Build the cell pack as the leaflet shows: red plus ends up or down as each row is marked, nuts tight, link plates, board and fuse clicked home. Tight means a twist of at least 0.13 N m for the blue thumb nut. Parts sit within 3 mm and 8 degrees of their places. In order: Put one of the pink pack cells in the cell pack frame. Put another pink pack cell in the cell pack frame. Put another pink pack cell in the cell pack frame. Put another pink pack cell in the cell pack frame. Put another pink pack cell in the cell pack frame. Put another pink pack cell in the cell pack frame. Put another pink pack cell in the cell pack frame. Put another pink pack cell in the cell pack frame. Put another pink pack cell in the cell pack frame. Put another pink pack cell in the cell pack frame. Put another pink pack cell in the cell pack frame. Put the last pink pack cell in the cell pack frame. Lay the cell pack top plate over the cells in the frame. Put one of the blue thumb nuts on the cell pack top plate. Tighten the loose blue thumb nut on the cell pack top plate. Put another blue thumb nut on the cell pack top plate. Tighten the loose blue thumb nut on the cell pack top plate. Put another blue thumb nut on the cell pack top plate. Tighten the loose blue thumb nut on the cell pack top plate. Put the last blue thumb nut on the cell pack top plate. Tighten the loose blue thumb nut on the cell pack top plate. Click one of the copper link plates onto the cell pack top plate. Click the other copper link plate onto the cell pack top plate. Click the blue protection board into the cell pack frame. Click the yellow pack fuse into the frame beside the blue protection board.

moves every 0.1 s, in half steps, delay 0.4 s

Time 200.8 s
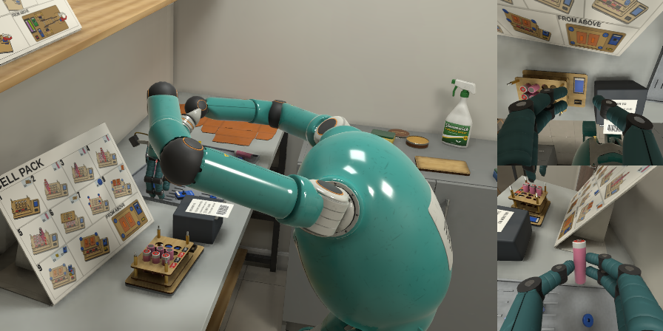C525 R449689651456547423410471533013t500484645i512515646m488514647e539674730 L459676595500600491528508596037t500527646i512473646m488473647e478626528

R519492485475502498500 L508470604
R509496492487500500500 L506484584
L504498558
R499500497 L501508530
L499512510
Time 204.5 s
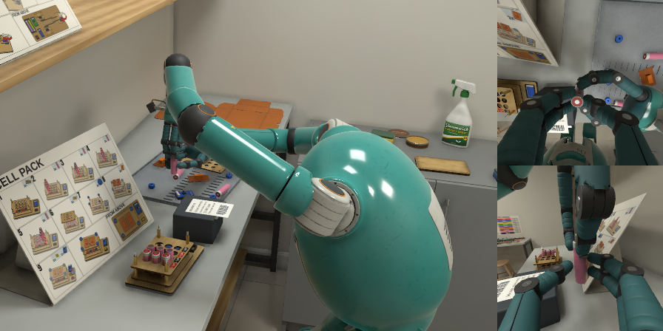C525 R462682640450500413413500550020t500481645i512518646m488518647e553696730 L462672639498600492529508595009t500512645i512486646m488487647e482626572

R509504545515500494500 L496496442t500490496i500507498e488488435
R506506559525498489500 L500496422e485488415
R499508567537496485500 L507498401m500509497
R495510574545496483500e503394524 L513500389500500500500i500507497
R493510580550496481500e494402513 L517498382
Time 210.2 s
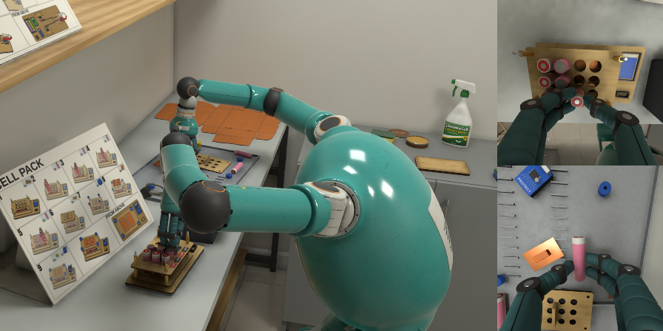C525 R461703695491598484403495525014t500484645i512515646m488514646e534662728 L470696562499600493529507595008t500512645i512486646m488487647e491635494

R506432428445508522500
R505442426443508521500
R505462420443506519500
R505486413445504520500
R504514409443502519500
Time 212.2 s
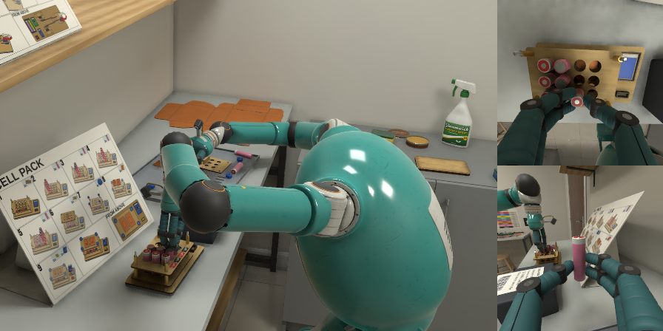C525 R462682643451506413413499549013t500484645i512515646m488514646e554690732 L470696562499600493529507595008t500512645i512486646m488487647e491635494

Re496468505
Re497476503
hold
hold
R500500500498500499500 Lt500491496
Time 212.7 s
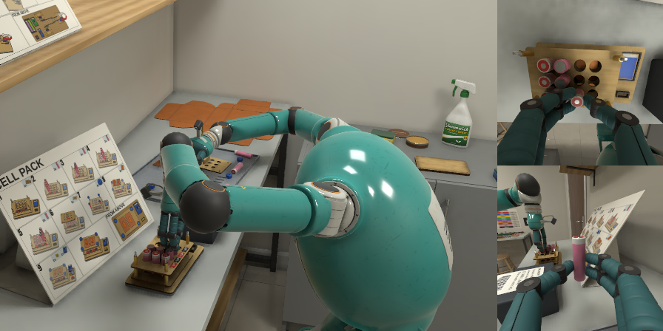C525 R462682643451506413413499549013t500484645i512515646m488514646e553679735 L470696562499600493529507595008t500512645i512486646m488487647e491635494

R501502498 Lt500496498i500503499m500504498
R501504496496500501500 Lt500501500i500499500m500499500
R501504492493500502500 L500498500t500501500i500498500m500498500
R501506490493502502500 L500496500t500502500i500497500m500497500
R501504490493502502500e502530494 L500490500t500503500i500496500m500496500
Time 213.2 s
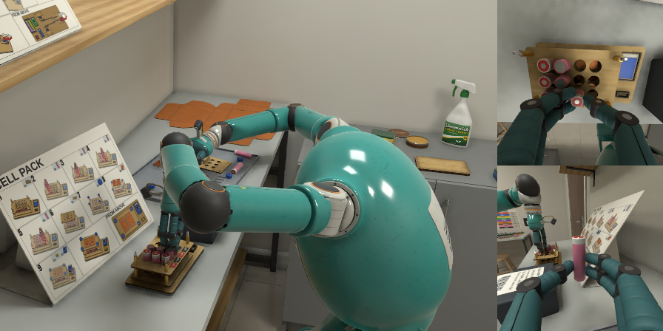C525 R462682643451506413413499549013t500484645i512515646m488514646e553676735 L470696562499600493529507595008t500512645i512486646m488487647e491635494

R501502492e500528494 L499480502t500511500i500491500m500491500
L498464512t500513500i500489500m500489500
L498452527i500493501m500492500
L495452555
L493458580i500499500
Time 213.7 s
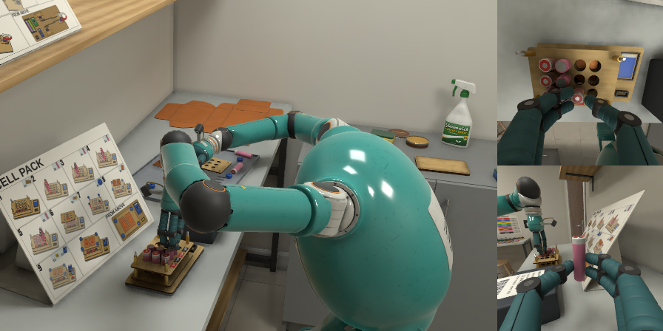C525 R462683641450500414414501550013t500484645i512515646m488514646e553683734 L470695562499600493529507595016t500515646i512483646m488483647e491635494

L489462597e457474593
L489464606e463470600
L489464610
L490464608499500502500
L488466608
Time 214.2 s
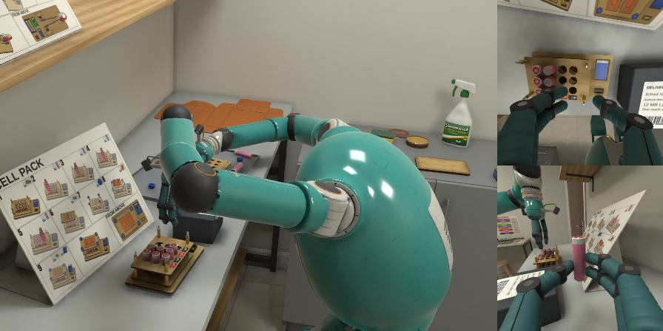C525 R462683640450500414414501550013t500484645i512515646m488514646e553684734 L469683575499600493529507595037t500528646i512474647m488474647e485631504

R500500500 L488466608
L488464608
L488466608
L489466606
L489470599
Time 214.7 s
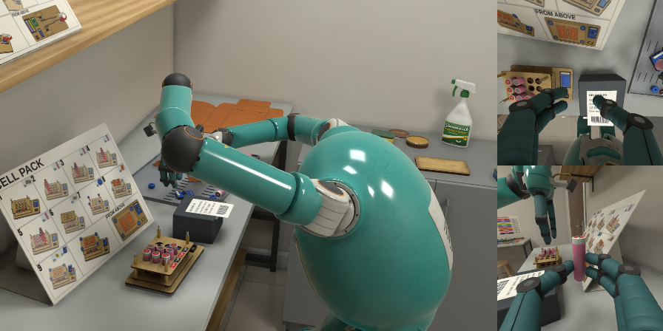C525 R462684640450500414414501550013t500484645i512515646m488514646e553684734 L465673605499600492529508595037t500528646i512474646m488474647e478625534

L491484579
L495500555
L495508530
L496510511
L499508502
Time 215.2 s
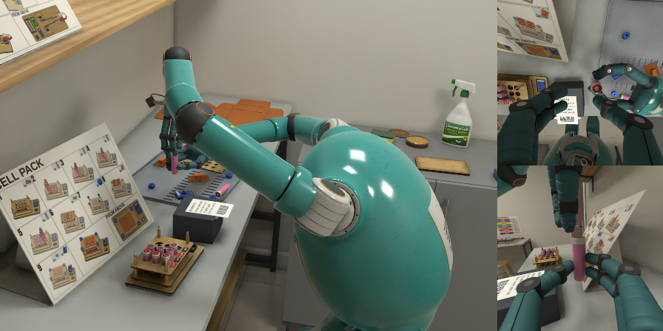C525 R462684640450500414414501550013t500484645i512515646m488514646e553684734 L463664633499600492529508595037t500528646i512474646m488474647e481622565

hold
hold
hold
L498504499t500495500i500504500m500505500
L498510499
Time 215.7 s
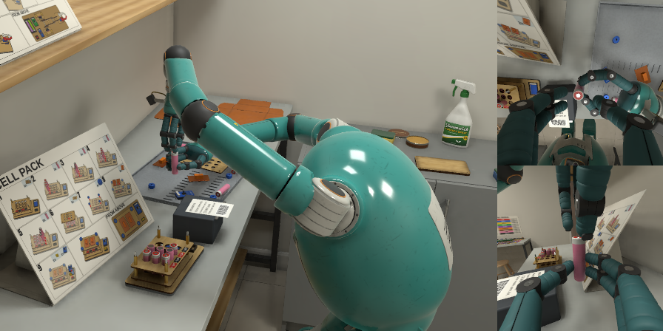C525 R462684640450500413413501550013t500484645i512515646m488514646e553684734 L462666639498600492529508595037t500528646i512474646m488474647e484624574

L499514497t500495500i500504500m500505500
L501516498t500495500i500504500m500505500e498498493
L500516500t500495500i500504500m500505500
L499514502499498502500t500495500i500504500m500505500
L500510500t500495500i500504500m500505500
L500504500t500495500i500504500m500505500
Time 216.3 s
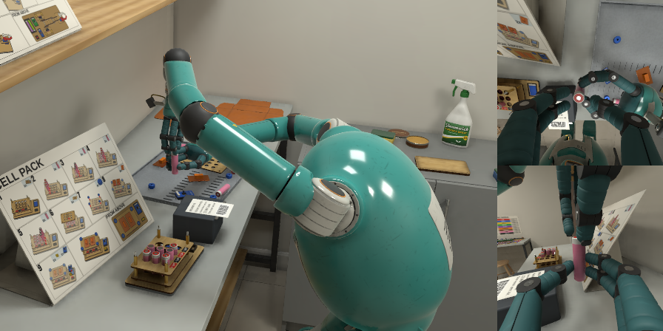C525 R462684640450500414414501550013t500484645i512515646m488514646e553684734 L462669639498600492529508595027t500523646i512478646m488478647e483625573

Lt500495500i500504500m500505500
Lt500495500i500504500m500506500
Lt500500499i500504501m500501500
L500502500t500501499i500504500m500500499
Li500505500
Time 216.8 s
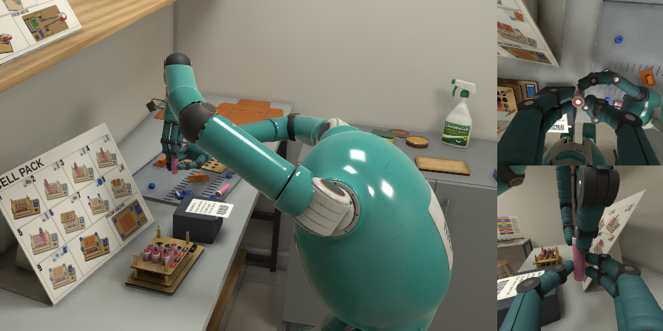C525 R462684640450500414414501550013t500484645i512515646m488514646e553684734 L462671639498600492528508596014t500515646i512483646m488485647e483625572

Li500506500
Lt500497499i500502499m500504499
Lt500493498i500503498m500507498
Lt500492498i500503498m500508498
Li500504498m500507498
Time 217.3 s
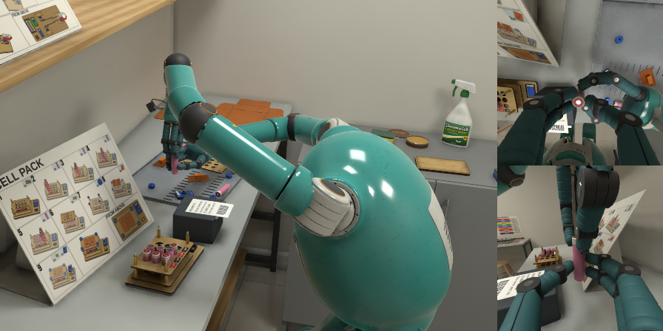C525 R462684640450500414414501550013t500484645i512515646m488514646e553684734 L462671639498600492528508596012t500516645i512488647m488485647e482625572

hold
Lt500494497
hold
Rt500508497i500495498m500495498
Rt500503499i500498499m500498499
Rt500499500i500501500m500501500
Rt500498500i500502500m500502500
Rt500497500i500502500m500502500
Rt500498500
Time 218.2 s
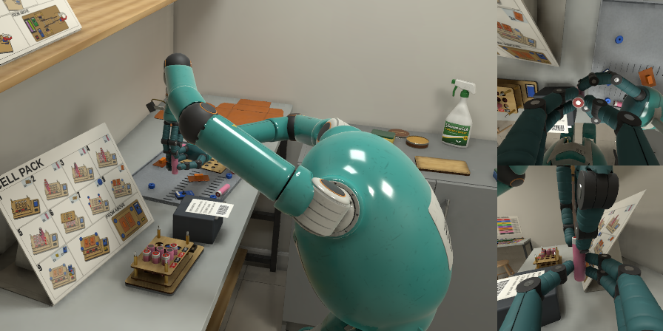C525 R462684640450500413413501550014t500484645i512515646m488514646e553684734 L462671639498600492528508596009t500514645i512490646m488486647e482625572

Rt500499500
Rt500501500
Rt500501500m500502500
R503500505t500500501i500501500 L497498495
R506500508t500499500 L495498490
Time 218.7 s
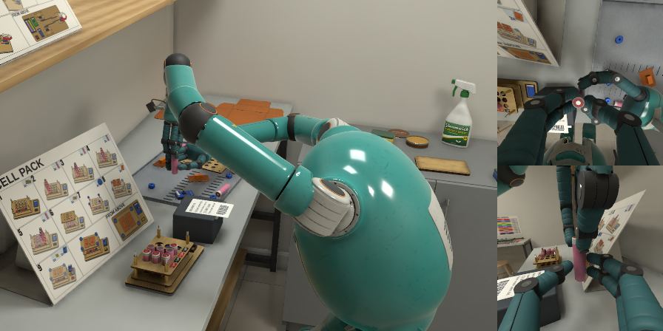C525 R462683640450500413414501550020t500481645i512517646m488517647e553684734 L462671639498600492528508596009t500514645i512490646m488487647e482625572

R512500516503498499500t500499500e518506504 L492498479
R517502525505498497500t500499500e527500509 L490496465
R527504532513498492500e535472516 L491496443
R538504538521496486500e539442521 L496498421
R546506540532494479500e541414522 L501496401
R552510540540494473500e537402514 L507498389
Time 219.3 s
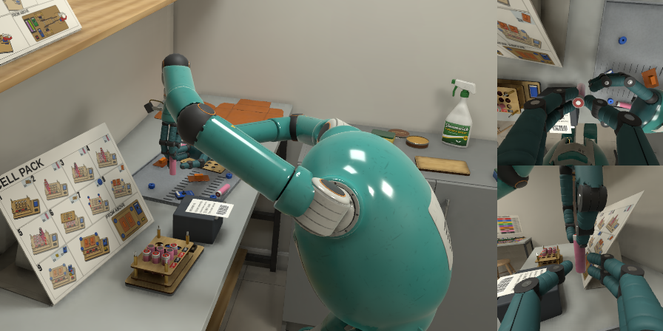C525 R464684643451502413413501549021t500481645i512518646m488519647e555685734 L460671635498600492528508596009t500514645i512490646m488487647e482625570

R554508541545494472500e532400506 L509496381t500492497i500504498m500508497
R553512543547492471500e527402500 L510500379501500498500t500491497i500505498m500509497
R553512543547492471500 L510502379t500490496m500510496
R553508543547494471500 L509496381
R556514541547494471500 L509502381
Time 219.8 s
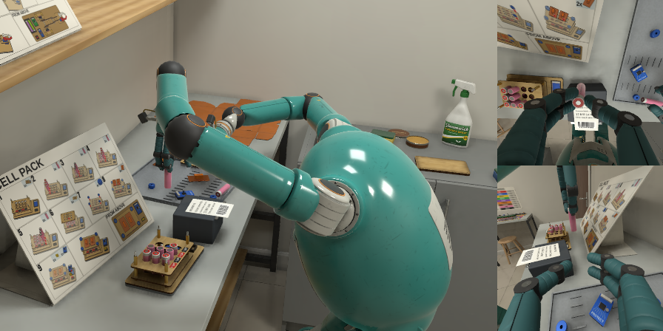C525 R476686654457533416411503546021t500480645i512518646m488519647e565668739 L460670610497600492528508596009t500514645i512490646m488487647e478623546

R552514540547494471500 L509502387
R544516533547494471500 L508508404e540512416
R534520524547494471500 L505514426e536510436
R518526514547494471500 L502522454t500493497i500504499m500508497e521512461
R507530504547494471500e390542481 L501530477i500503499e510514476
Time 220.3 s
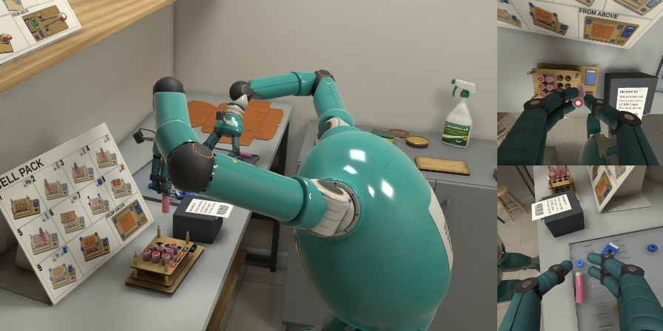C525 R492690666477575438410508543021t500480645i512518646m488519647e571647738 L463670578498600493528507596008t500513645i512490646m488487647e483625514

R499530497542494474500e393530474 L499536491t500494498m500507498e504510487
R497526495537494478500 L501538496
R499520496528496486500 L502534501
R499512497518498491500 L500528500
R499506497 L500520500
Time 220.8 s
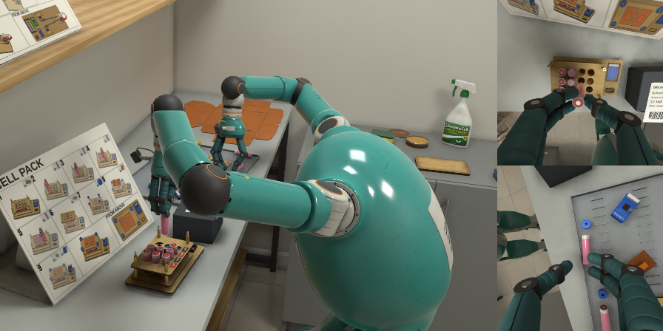C525 R499697671503597476411514544021t500480645i512518646m488519647e554655736 L464676563498600493528507596008t500513645i512490646m488487647e490629498

L502512501
L500506500
hold
hold
hold
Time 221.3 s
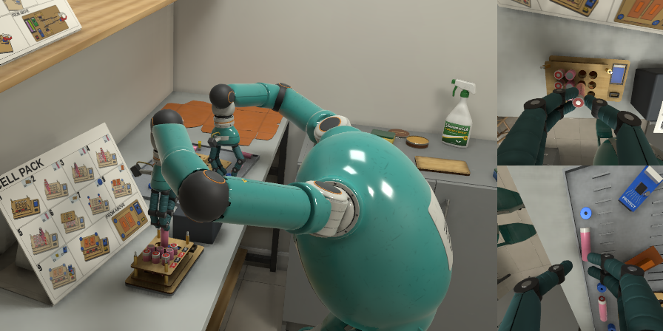C525 R499701671513599493412515544021t500480645i512518646m488519647e538658731 L464684563498600493528508596008t500514645i512490646m488487647e490631497

R498508499501500498500 L499502502
R494518498499500496500 L499504502
R491530495497500495500 L498508499
R489538494496498494500 L498512499501500498500
R493538496 L500514500
R497534497 L500512500
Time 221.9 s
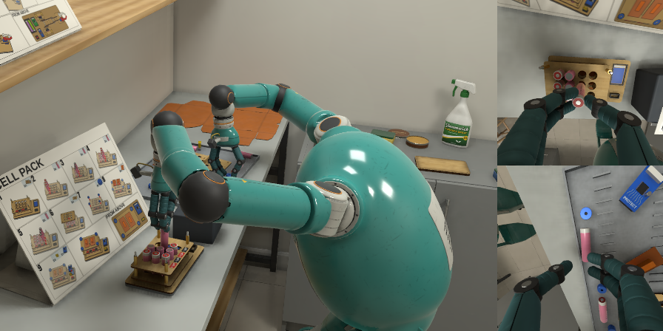C525 R499702671514599493412516544021t500480645i512518646m488519647e538659731 L464685563498600493528508596008t500514645i512490646m488487647e490632497

R499524497500500500500 L500510500
R500516500 L500508500
R500508500
hold
hold
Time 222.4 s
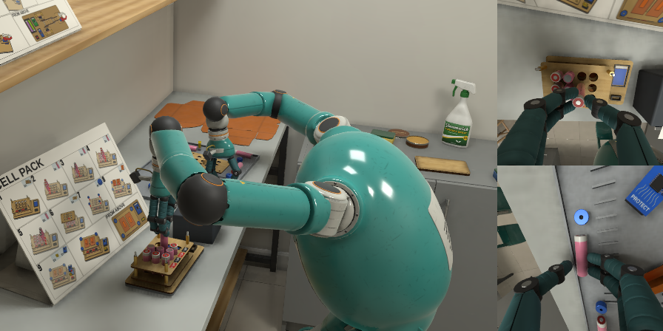C525 R497711670518598491412520543021t500480645i512518646m488519647e536664730 L464688563499600493528507596008t500514645i512490646m488487647e489633497

Rt500505500i500496500m500496500 L500508500
L500518500
Rt500505500 L500526500
Rt500501500i500501501m500496501 L499530502
Rt500503499i500499500m500499500 L499524502
Rt500507497i500495498m500496498 L500516500
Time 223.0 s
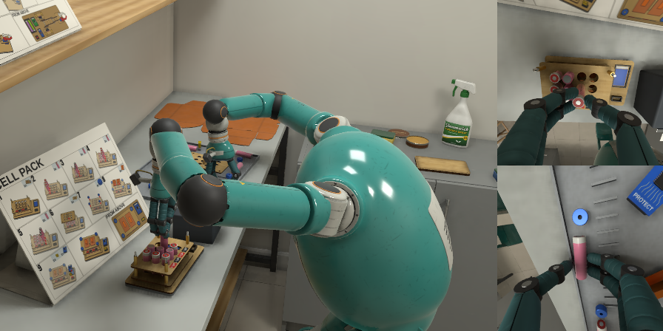C525 R497712670517598491412519543020t500481645i512518646m488518646e536665730 L464689563499600493528507596008t500514645i512490646m488487647e489634497

R502502501t500511495i500492497m500494497
Rm500493497
Rt500510496
Ri500492498m500493498
Lt500493497i500502499m500507497
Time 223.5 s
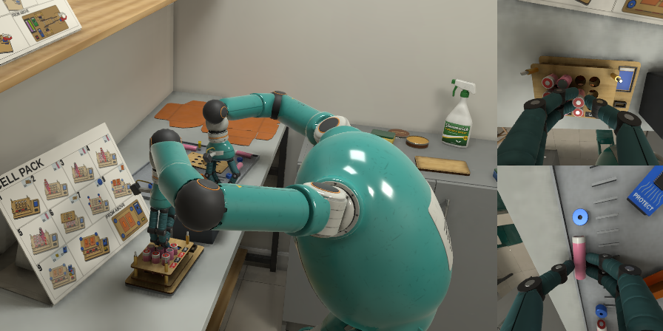C525 R497712670518598491412520543015t500484646i512516646m488516646e536665730 L464696563499600493528507596008t500514645i512490646m488487647e488636497

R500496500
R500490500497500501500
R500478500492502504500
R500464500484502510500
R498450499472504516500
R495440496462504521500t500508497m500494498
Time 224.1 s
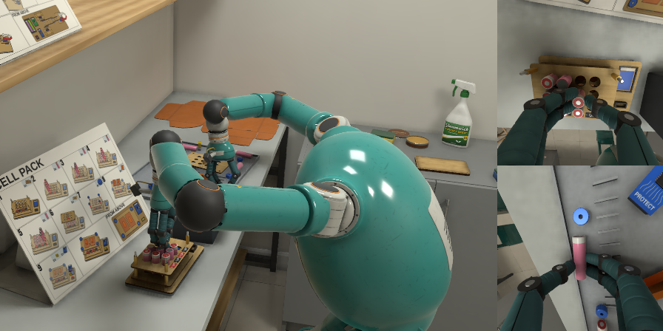C525 R497712670518598491412520543013t500485645i512515646m488515646e536665730 L464696563499600493528507596008t500514645i512490646m488487647e488636497

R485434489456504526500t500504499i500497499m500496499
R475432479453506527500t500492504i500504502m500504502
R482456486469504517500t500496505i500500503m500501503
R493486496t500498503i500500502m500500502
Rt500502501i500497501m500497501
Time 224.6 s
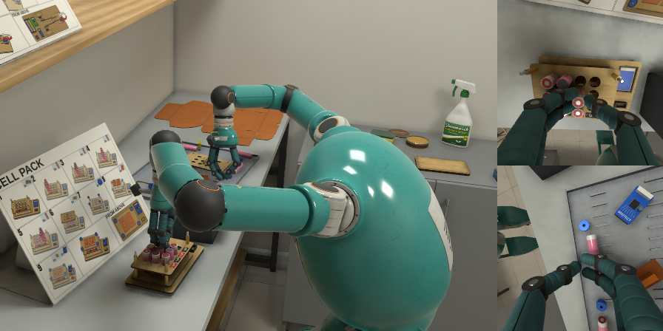C525 R496701669506596471411518542000t500494641i512508644m488509644e547659735 L464696563499600493528507596008t500514645i512489646m488487647e489636497

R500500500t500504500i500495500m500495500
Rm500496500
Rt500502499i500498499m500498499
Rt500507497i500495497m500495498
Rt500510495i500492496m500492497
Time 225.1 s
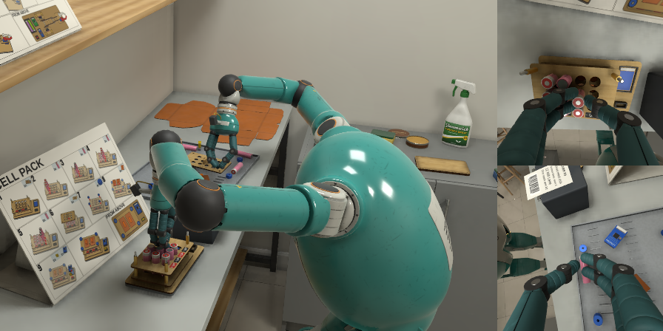C525 R492692666492587451410515541000t500492645i512508647m488509646e556657737 L464696563499600493528507596008t500513645i512489646m488487647e489636497

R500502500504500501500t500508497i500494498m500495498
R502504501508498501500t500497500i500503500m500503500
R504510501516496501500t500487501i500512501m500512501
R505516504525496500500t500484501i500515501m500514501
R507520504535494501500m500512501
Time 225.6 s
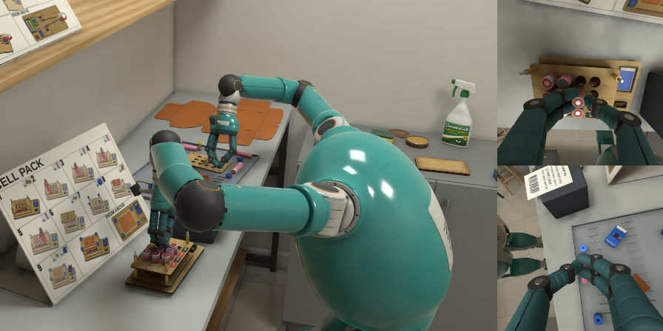C525 R492691666492587452410515541000t500496644i512504646m488504646e556657737 L464696563499600493528507596008t500513645i512489646m488487647e488636497

R509526505542492501500
R509526505544492502500
R509522505540492500500
R507518504532494500500
R503512503521496499500
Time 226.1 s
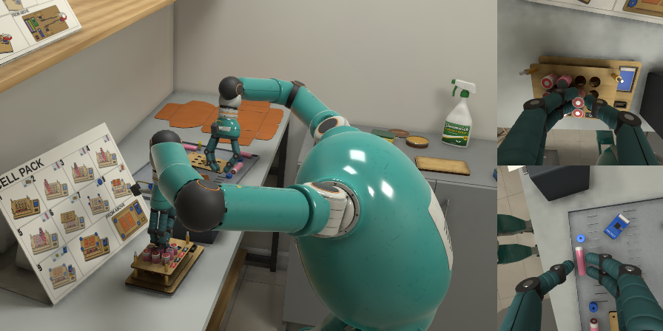C525 R494696667494596472408505539019t500481645i512517647m488517647e550657735 L464696563499600493528507596008t500513645i512489646m488487647e488636497

R501506503511498499500
R502502501504498499500
hold
R500500500500500500500
hold
